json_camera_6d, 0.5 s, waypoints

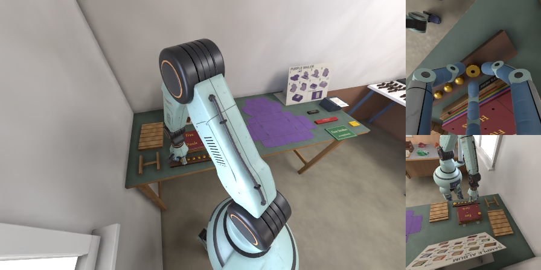R -123 139 780, 1 65 76, -53 -64 56, 29, tips 0 -23 147, 20 11 147, -19 11 147. Base. Head -43 50. Camera 731, 0 -65 -76
{"arm": {"position": [-0.123, 0.139, 0.780], "rotation": [-0.850, 0.406, -0.337, -0.527, -0.643, 0.555], "gripper": 0.029, "thumb": [0.000, -0.023, 0.147], "index": [0.020, 0.011, 0.147], "middle": [-0.019, 0.011, 0.147]}, "base": [0.000, 0.000, 0.000], "head": [-0.757, 0.865]}

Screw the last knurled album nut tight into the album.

{"arm": {"position": [-0.123, 0.147, 0.790], "rotation": [-0.850, 0.405, -0.337, -0.527, -0.644, 0.555], "gripper": 0.029, "thumb": [0.000, -0.023, 0.146], "index": [0.019, 0.011, 0.146], "middle": [-0.020, 0.012, 0.147]}, "base": [0.000, 0.000, 0.000], "head": [-0.755, 0.865]}
